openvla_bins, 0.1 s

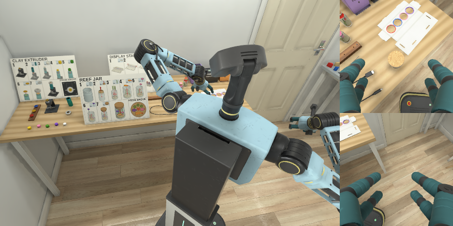R 655 64 994, 15 15 98, 96 21 -18, 50, tips 18 -33 131, 19 33 131, -19 33 131, -19 -33 131. L 208 -141 1250, 26 33 91, 84 38 -38, 104, tips 19 60 131, 19 -60 131, -19 -60 131, -19 60 131. Base. Camera 1771, 3 -74 -68

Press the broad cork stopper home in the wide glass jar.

done
